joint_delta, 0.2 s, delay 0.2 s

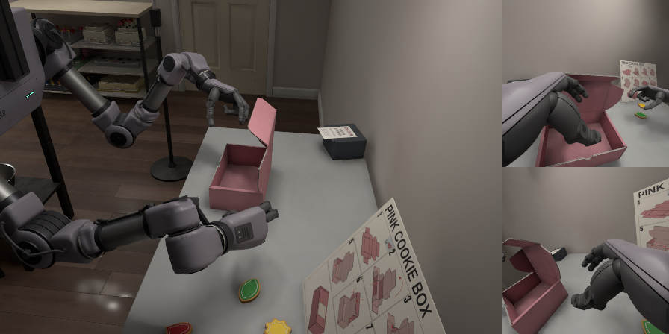R joints 40 12 76 71 -72 6, 675 -158 934, -6 86 -51, 96 18 19, 58, tips 15 11 124, 24 83 125, 5 84 125, -11 40 66, -27 38 60. L joints 27 4 118 39 -86 33, 583 138 1007, 13 -74 -66, -98 -1 -18, 70, tips 15 -4 124, 24 -89 125, 5 -89 125, -11 -40 65, -27 -38 60. Torso joints 438. Base. Camera 730 -825 1506, -6 83 -56, 100 9 2

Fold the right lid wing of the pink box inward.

R526476432525543517501t500499500i500501500m500500500r500500500l500500500 L531466453448443369501t500501500i500500500m500500500r500500500l500500500 B500500500
